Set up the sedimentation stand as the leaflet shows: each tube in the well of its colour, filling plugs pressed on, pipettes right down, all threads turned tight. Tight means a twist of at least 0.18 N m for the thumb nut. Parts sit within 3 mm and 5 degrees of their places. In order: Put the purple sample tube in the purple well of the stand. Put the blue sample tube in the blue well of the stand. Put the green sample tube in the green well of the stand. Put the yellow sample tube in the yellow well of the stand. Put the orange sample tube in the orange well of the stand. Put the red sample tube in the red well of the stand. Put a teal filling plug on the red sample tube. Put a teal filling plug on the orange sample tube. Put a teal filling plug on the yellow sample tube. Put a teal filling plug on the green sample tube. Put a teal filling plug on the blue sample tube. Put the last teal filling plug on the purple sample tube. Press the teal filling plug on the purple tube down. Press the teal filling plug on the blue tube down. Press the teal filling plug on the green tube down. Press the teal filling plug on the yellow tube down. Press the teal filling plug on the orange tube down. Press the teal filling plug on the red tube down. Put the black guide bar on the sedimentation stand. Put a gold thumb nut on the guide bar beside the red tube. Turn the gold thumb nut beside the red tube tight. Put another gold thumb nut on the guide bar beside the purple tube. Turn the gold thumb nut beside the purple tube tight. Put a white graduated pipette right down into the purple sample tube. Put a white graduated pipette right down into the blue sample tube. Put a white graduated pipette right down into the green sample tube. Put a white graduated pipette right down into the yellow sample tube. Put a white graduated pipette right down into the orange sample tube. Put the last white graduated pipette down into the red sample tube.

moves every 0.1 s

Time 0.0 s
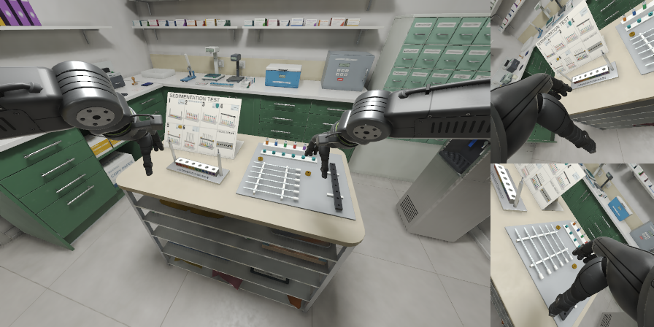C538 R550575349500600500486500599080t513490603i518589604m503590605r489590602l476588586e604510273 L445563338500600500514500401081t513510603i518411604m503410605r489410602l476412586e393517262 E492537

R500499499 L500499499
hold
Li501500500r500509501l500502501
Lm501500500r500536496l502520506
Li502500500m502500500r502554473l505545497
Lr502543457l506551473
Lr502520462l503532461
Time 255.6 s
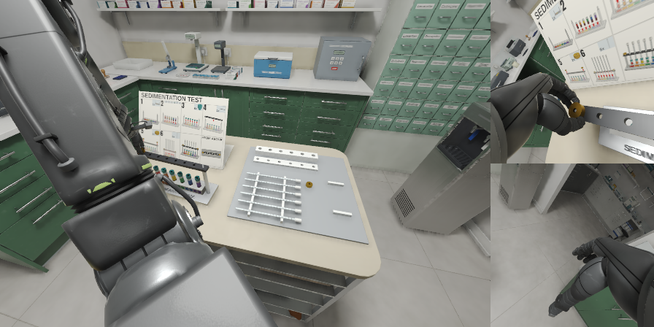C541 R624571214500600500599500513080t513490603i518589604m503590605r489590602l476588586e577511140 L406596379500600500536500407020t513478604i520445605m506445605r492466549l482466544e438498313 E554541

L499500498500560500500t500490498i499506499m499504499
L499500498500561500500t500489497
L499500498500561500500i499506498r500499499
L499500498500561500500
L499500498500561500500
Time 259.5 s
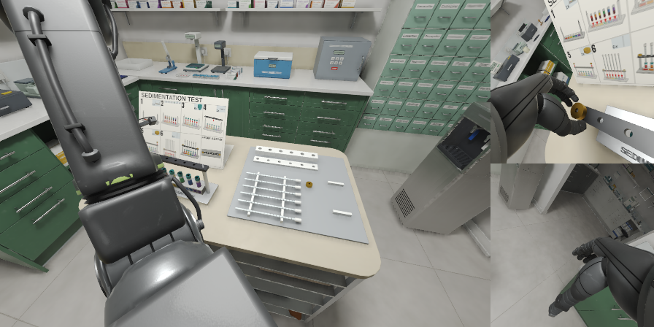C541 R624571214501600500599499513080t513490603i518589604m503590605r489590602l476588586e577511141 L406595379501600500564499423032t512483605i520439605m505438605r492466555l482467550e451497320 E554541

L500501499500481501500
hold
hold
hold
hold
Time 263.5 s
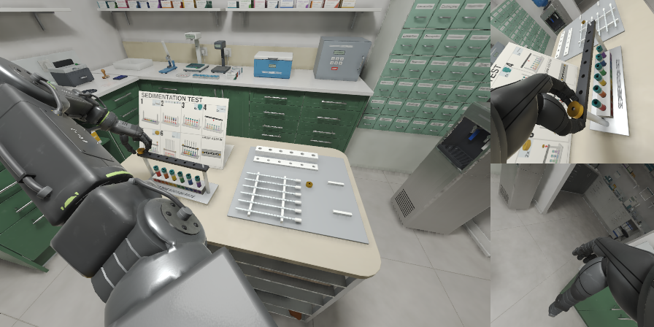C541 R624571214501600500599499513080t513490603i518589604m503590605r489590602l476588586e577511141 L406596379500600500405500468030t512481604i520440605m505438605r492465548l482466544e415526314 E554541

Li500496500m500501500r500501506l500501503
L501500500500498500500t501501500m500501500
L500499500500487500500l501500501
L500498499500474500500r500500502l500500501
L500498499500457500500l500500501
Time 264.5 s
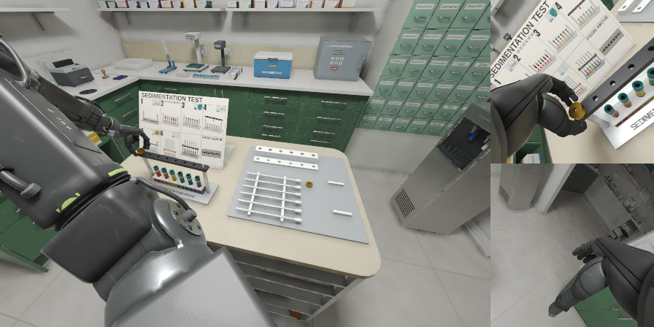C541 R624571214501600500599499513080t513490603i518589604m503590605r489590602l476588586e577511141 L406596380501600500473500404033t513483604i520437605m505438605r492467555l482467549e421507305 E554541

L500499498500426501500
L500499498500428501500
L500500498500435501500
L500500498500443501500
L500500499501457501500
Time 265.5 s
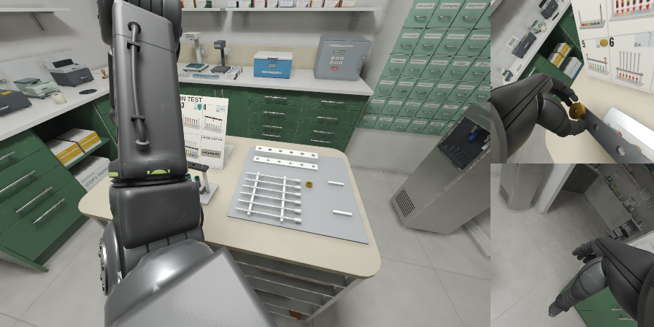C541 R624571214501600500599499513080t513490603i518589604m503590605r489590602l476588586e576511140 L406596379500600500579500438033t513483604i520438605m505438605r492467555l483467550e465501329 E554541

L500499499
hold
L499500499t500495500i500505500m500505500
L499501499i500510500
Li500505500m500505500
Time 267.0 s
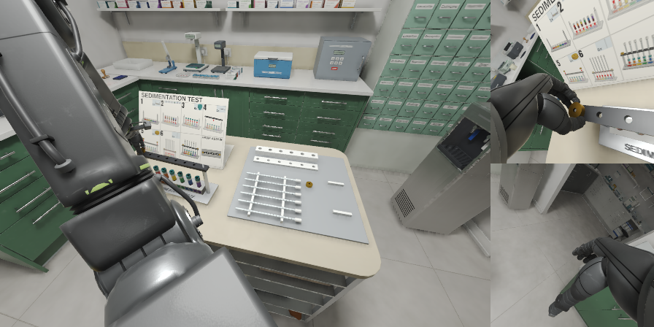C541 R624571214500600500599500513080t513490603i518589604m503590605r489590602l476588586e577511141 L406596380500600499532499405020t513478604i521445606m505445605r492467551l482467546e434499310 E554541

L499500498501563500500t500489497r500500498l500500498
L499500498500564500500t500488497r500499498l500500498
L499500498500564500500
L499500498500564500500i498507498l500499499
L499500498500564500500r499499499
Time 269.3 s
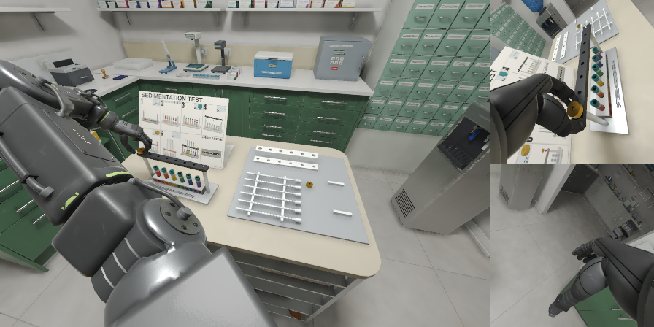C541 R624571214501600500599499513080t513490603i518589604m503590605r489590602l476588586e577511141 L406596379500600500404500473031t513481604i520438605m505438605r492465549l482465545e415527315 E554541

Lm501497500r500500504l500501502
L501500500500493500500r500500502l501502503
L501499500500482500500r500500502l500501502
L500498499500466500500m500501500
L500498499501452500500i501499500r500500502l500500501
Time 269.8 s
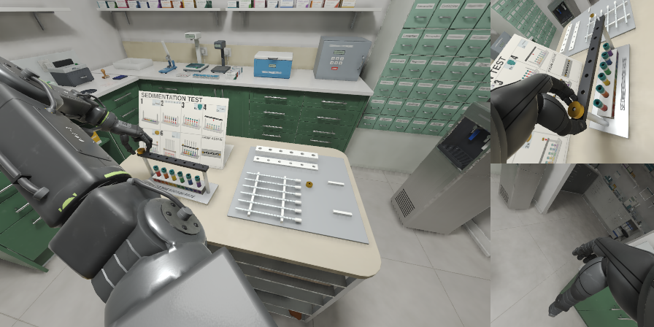C541 R624571214501600500599499513080t513490603i518589604m503590605r489590602l476588586e577511140 L406596379500600500412500453034t512483605i520437605m506437605r492466554l482468549e415524313 E554541

L500498498501440500500l500500501
L501498498501434500500i500501500r500500501
L500498498500430500500
L500498498500429500500l501500501
L500499498500429500500i500501500
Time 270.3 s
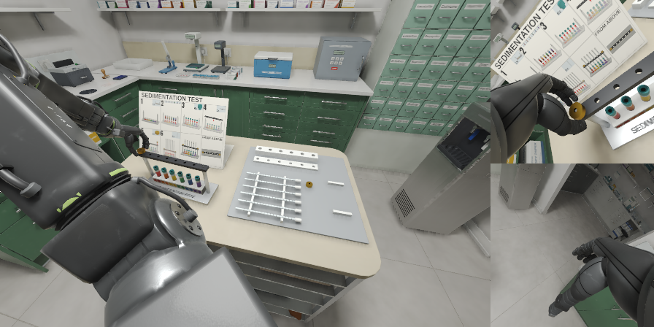C541 R624571214501600500599499513080t513490603i518589604m503590605r489590602l476588586e577511141 L406595380501600500484500401033t512483605i520438605m506437605r492466555l482468550e421507304 E554541

L500499498500429501500
L500500498500431501500
L500500498500435501500
L500501498501449501500
L501501499501468501500
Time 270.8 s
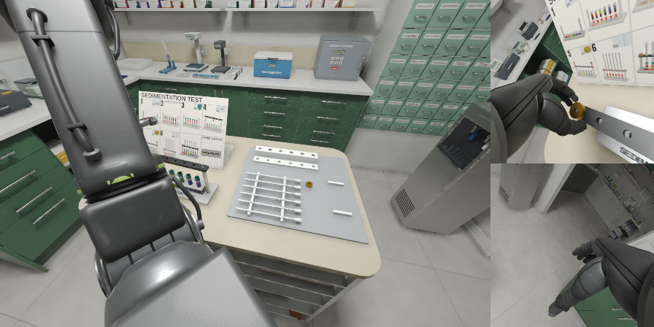C541 R624571214501600500599499513080t513490603i518589604m503590605r489590602l476588586e576511140 L406595379500600500564500423033t512483605i520438605m506437605r492466555l482468550e447497318 E554541

hold
L499500499
hold
hold
hold
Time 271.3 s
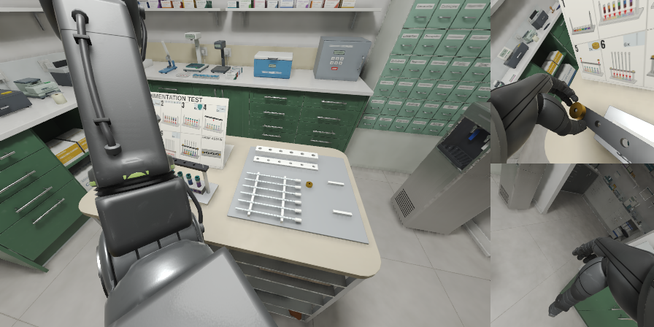C541 R624571214501600500599499513080t513490603i518589604m503590605r489590602l476588586e577511140 L406596379500600500570500429033t512483605i520438605m506437605r492466555l482468550e454498323 E554541

Lt500493499i500505500m500505500
Lt500489499i500511500m500511500
Lt500494500i500511500m500511500
Lt500501500i500505500m500505500
Lt501495499i499503499m499502499
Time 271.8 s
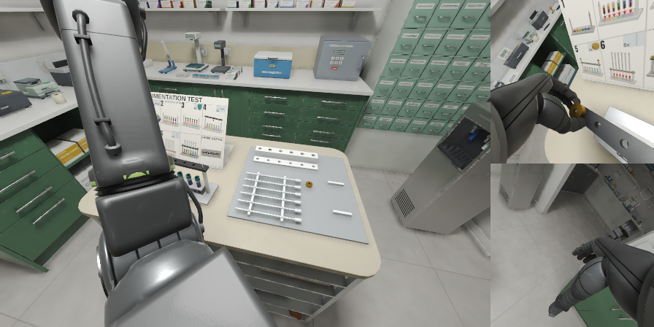C541 R624571214500600500599500513080t513490603i518589604m503590605r489590602l476588586e577511140 L406595379500600500570500429021t512479605i521446606m506446606r492466555l482468550e454498323 E554541

Lt502484495i498507497m499505497r500500498l500500498
Lt502475491i498511496m499509495
Lt503474490i498512496m500510495r500500497
Li498513495m500511495l501500498
Lt502475491r500500498
Lm499511496r500500498l501500498
Lr500500498l500500498
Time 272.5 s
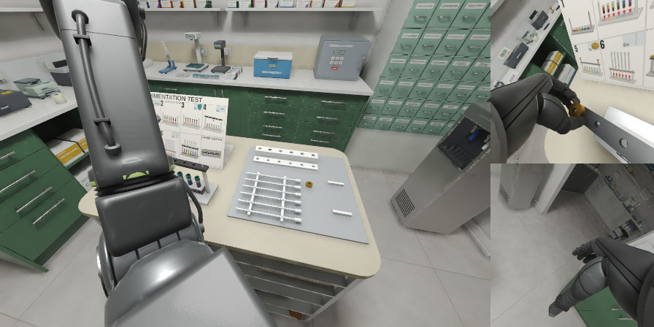C541 R624571214500600500599500513080t513490603i518589604m503590605r489590602l476588586e576511140 L406596379500600500570500429018t513477604i520446605m505447605r492466551l483468546e454498322 E554541

L500499499500505500500
L499499499500513500500r500500498l500500498
L499499499500524500500
L499499499500536500500
L499499499500544500500r500499498l500499499
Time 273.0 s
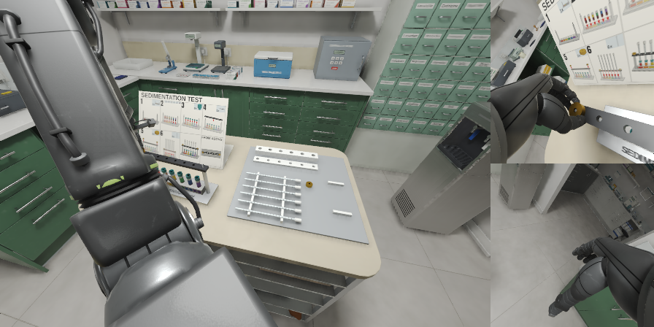C541 R624571214500600500599500513080t513490603i518589604m503590605r489590602l476588586e576511140 L406596379500600500548500412017t515477604i520446605m504448605r492466549l482468544e443497315 E554541

L500499499500548500500
L500499499500550500500t497475490i498514496m501509496
L500499499501550500500e456524476
L501499499501550500500
L501499498500551499500t495476490i498516494m500508496r499499499l500499500
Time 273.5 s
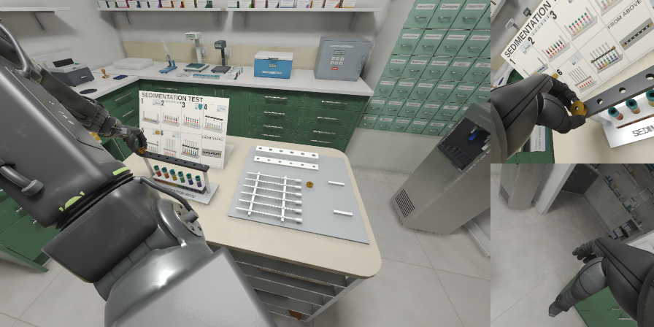C541 R624571214501600500599499513080t513490603i518589604m503590605r489590602l476588586e577511141 L406595379500600500482500402016t515475604i520444606m505449604r492465547l482467543e424505304 E554541

L503499498500551500500
L504499498499551500500t500479492i498518494m500505498
L505499496500550500500t506483494i497521493m500504499r500499500l500499500
L505498495500550500500t510485495i498516495m500505498
L504499495499545499500m500505498
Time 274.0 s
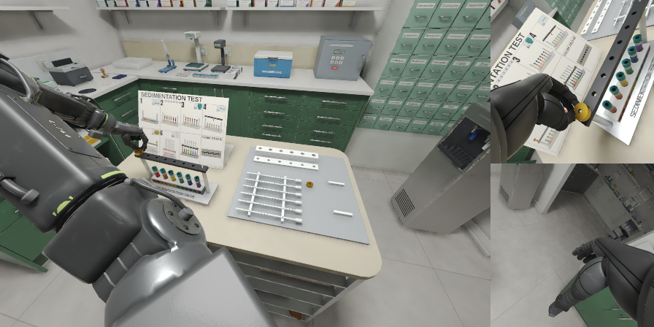C541 R625571214500600500599500513080t513490603i518589604m503590605r489590602l476588586e577511139 L406595379499600501423500436000t508461600i519453604m506453603r491464547l482465543e415516306 E554541

L501499496499536500500t507491497i499509497
L500500497499524500500t505496499i499505499m499505498
L499499497499513500500t504500501i499503500m499504499
Lt503503502i500502500m499502500
L499498496500502500500t503506503i500501500m500501500
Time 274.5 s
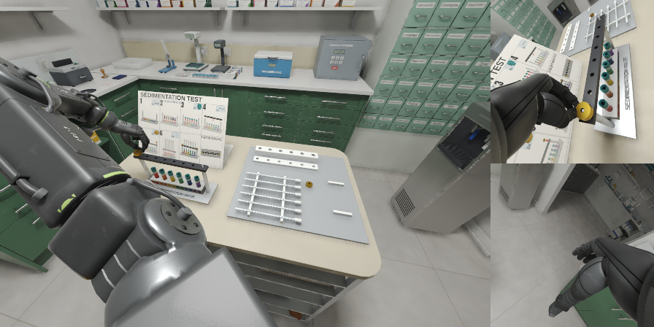C541 R624571214500600500599500513080t513490603i518589604m503590605r489590602l476588586e576511140 L406595379500600500409500459000t510460601i519454605m505452605r491464547l482465543e414523311 E554541

L499499496t502507503i501500500m500501500r500501501
Lt502508503r500501502l501501502
Lt502509503i500499500m500501500r500501503
L498498497t502510503m500499500r500501503l501501503
L498496497r500501503l500501503
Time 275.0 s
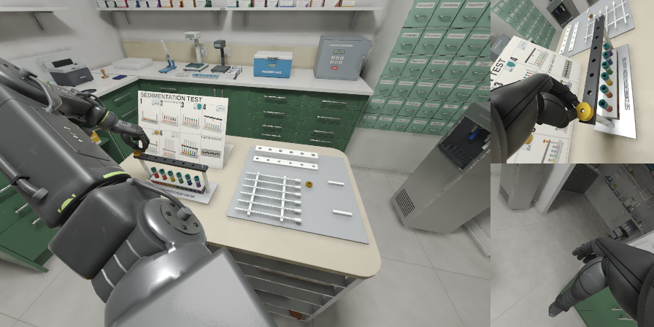C541 R624571214500600500599500513080t513490603i518589604m503590605r489590602l476588586e576511140 L406595379500600500408500460000t510461601i519452605m505451605r492465551l482466546e414524312 E554541

L498491497t503509503i500501500m500501500r500501503
L498485497i501500500m500499500
L498482497i500501500m500502500l500500501
L499483497t503508503m500501500r500500501
L500486497i500499500m500499500r500500501l501500501
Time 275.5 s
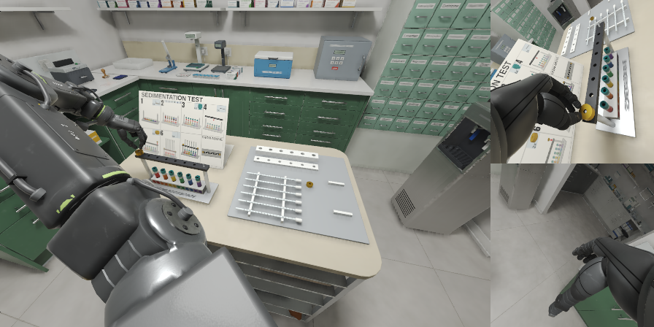C541 R624571214501600500599499513080t513490603i518589604m503590605r489590602l476588586e577511140 L406590379500600500409500460005t512469604i520453605m505452605r492466553l482467548e415521311 E554541

Lt501503501r500500502l501501502
L501496500l500500501
Lt500501500l500500501
hold
L500499499
hold
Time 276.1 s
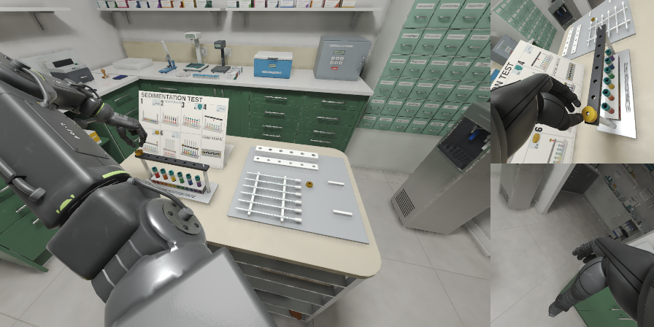C541 R624571214501600500599499513080t513490603i518589604m503590605r489590602l476588586e577511140 L406589379500600500409500459009t513471604i520450605m505450605r492466555l482467550e415521311 E554541

Lt500505500i500494500m500494500
Lt500511500i500489500m500489500
Lt500511500i500489500m500489500
hold
hold
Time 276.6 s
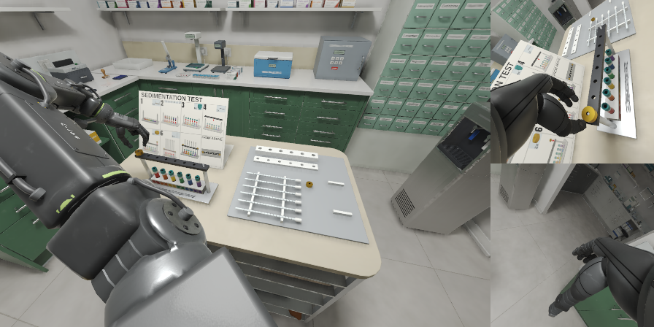C541 R624571214501600500599499513080t513490603i518589604m503590605r489590602l476588586e577511140 L406589379500600500409500459032t512483604i520438605m505438605r492466555l482467550e415521311 E554541

hold
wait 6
L500500499500494500500
L500500498500487500500
L500501497500479500500
L500501496500472500500
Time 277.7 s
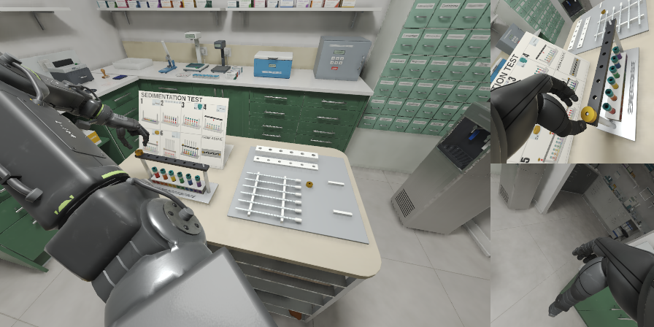C541 R624571214501600500599499513080t513490603i518589604m503590605r489590602l476588586e577511140 L406589379500600500416500446033t512483604i520438605m505438605r492466555l482467550e415518309 E554541

L500502495500465500500
L500502495500459500500
L500503495500458500500
L500503495501459500500
L500506495501465500500
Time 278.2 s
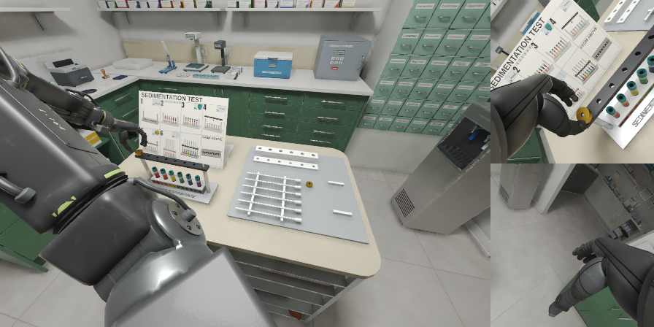C541 R624571214501600500599499513080t513490603i518589604m503590605r489590602l476588586e577511141 L406591378500600500456500410033t512483604i520438605m505438605r492466555l482467550e419508302 E554541

L500509496500472500500
L500512497500482500500
L500512498500490500500
L500508499
hold
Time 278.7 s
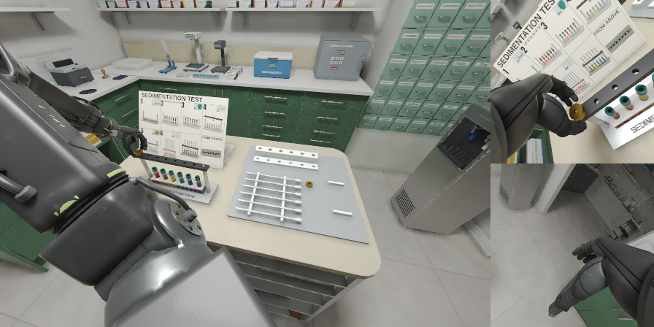C541 R624571214501600500599499513080t513490603i518589604m503590605r489590602l476588586e577511140 L406595377500600500475500403033t512483604i520438605m505438605r492466555l482467550e421506301 E554541

hold
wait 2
L500501499t500494500i500506500m500505500
Lt500488500i500511500m500511500
Lt500496500i500502500m500502500
Lt501489497i499503498m500503498r500500499l500500499
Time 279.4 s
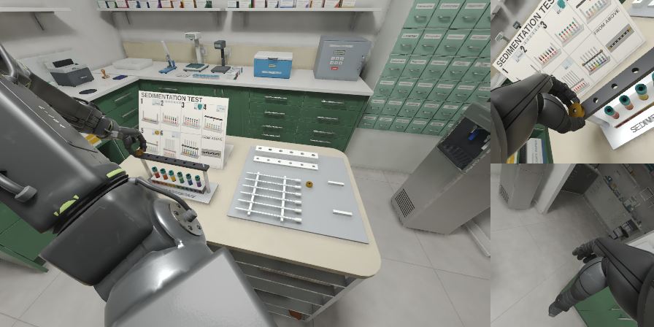C541 R624571214501600500599499513080t513490603i518589604m503590605r489590602l476588586e577511141 L406595377500600500475500403021t513478605i520444606m505444606r492466555l482467550e420506302 E554541

Lt502480493i498507497m499507496r500500497l500500498
L500500500500501500500t502476491i498511497m499510496l501500498
L500500500500507500500l501500498e493506498
L500499501500515500500t502477491i499512496m500511496r500500498l501499498
L500499501500525500500i499512496r500500498
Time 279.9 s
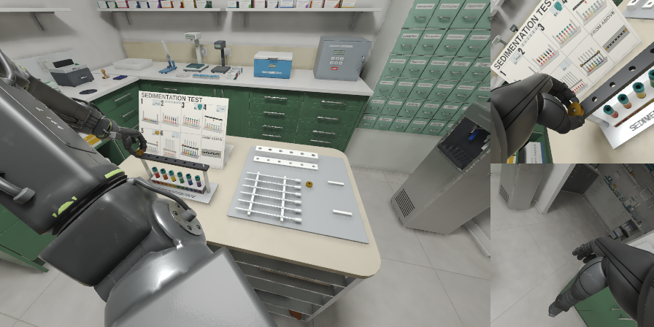C541 R624571214500600500599500513080t513490603i518589604m503590605r489590602l476588586e577511141 L406596377500600500469500405018t514476604i519444605m504445604r492466552l483467547e419508301 E554541

L500500501500533500500t501477491r500500498l500500498
L500500500500537500500t499477491i499511497m500509497r500500498l500500498
L500500500500538500500
L500500500500532500500t496477491m501507497r500499498l500499498
L501499500500525500500
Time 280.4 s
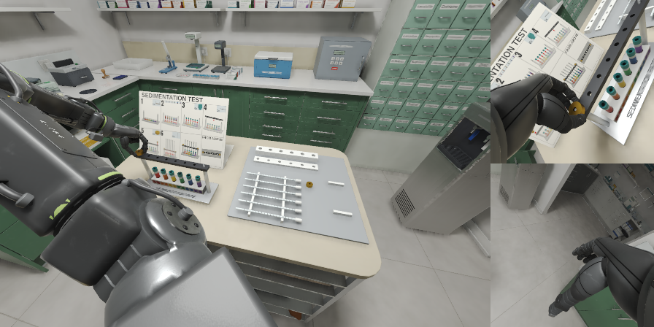C541 R624571214501600500599499513080t513490603i518589604m503590605r489590602l476588586e577511140 L406596377500600500430500428017t517475604i520444605m504447604r492466549l482466544e415516304 E554541

L501499499500516500500
hold
Lt493477491i498512496m500506498r500499499l500499499
hold
hold
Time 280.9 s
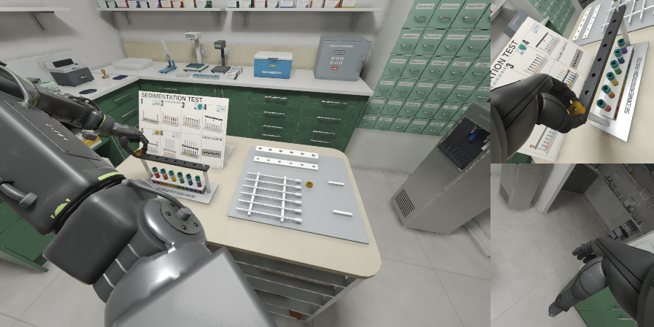C541 R624571214501600500599499513080t513490603i518589604m503590605r489590602l476588586e577511140 L405596377500600500421500438017t518475604i519443605m504447604r492464547l482465542e414518306 E554541

Lt494483494i499510497m501504498
Lt497494498i500503499m500502499
Lt500501500i500499500m500499500
Lt500501500i500499500m500499500
Lt499502500i500498500m500498500
Lt499502500i500498500m500498500
Lt498506500i500495500m501494500r500500501l500501501
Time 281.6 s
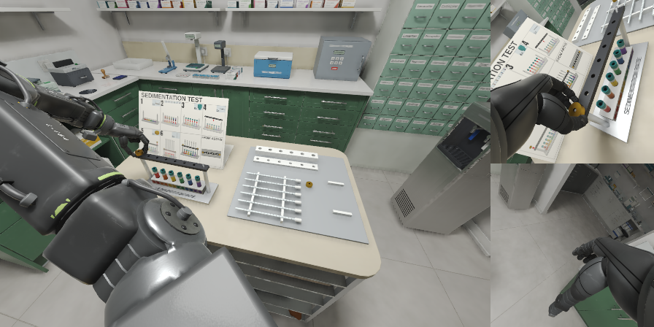C541 R624571214501600500599499513080t513490603i518589604m503590605r489590602l476588586e577511140 L406596377500600500421500439024t518479604i519441605m504444604r492464547l482465542e413519306 E554541

Lt497509500i500493500m501490500l500501503
Lt496507500i500495500m501492501r500501505l501503504
Lr500501504l500501504
Lt498501500r500501502
L500498499500498500500t498501500r500500502l500500503
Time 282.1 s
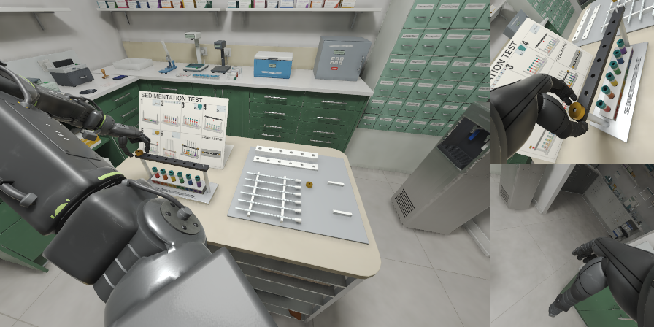C541 R624571214501600500599499513080t513490603i518589604m503590605r489590602l476588586e577511140 L405596377500600500421500439039t514486604i519435605m505435605r492466552l482467547e414519306 E554541

L500497499500495500500t499500500
L500495499500491500500
L501493499500488500500r500500502l500500501
L500491499501484500500
L501489499501480500500
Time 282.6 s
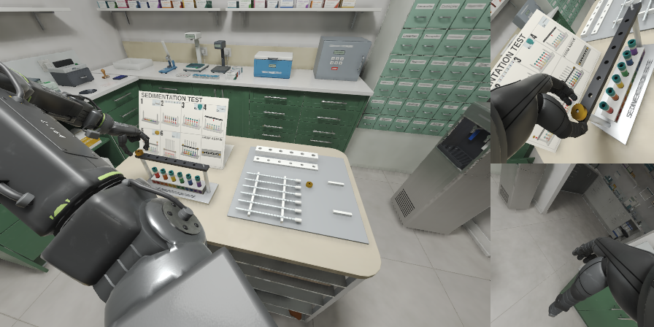C541 R624571214501600500599499513080t513490603i518589604m503590605r489590602l476588586e577511140 L405594377500600500431500427039t513486604i519435605m505435605r492466554l482467550e415515304 E554541

L500486499502478499500r500501501
L503484498503478498500
L516482497506484495500
L532482496509492494500
L549486495508499495500
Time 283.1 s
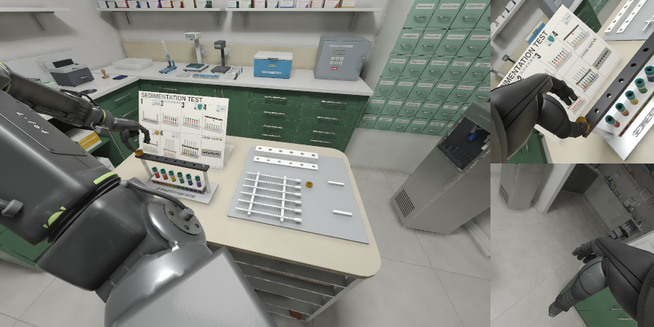C541 R624571214501600500599499513080t513490603i518589604m503590605r489590602l476588586e577511141 L411587377504600507449508414039t513486604i519435605m505435605r492467555l482467550e417508297 E554541

L560492494506504496500e499492480
L556497495503505497500e484511476
L546498497502504498500e474525475
L535498499502503498500e476525481
L530497499503502499500e487515490
